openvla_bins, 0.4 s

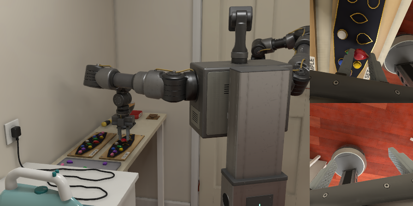R 559 -25 1927, 1 97 24, 98 -6 18, 110. L -161 181 1814, 2 97 24, 97 4 -23, 30. Base. Camera 679, -2 -97 -24

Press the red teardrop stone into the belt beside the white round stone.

128 128 128 128 128 128 255 133 133 145 128 128 128 0 128 128 128
